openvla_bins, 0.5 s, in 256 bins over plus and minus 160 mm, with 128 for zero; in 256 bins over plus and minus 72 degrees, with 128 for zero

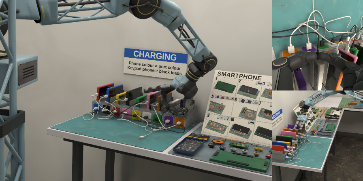R 145 83 1694, -51 77 39, -74 -62 26, 1, tips 0 -13 158, 30 125 157, 0 11 161, -30 124 157. Camera 495, 5 -98 -20

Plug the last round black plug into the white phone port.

130 124 123 128 128 128 21 128 123 128 128 129 128 128 132 128 128 127 128
